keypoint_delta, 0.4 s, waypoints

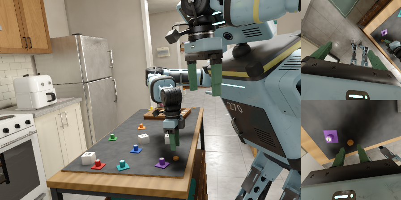R 68 362 875, 0 100 0, 41 0 91, 38. L 129 87 566, 0 100 0, -26 0 97, 110. Base. Camera 1275, -2 18 98, 100 10 0

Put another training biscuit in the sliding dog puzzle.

R498547500500499499500499499 L500500500 B500500500
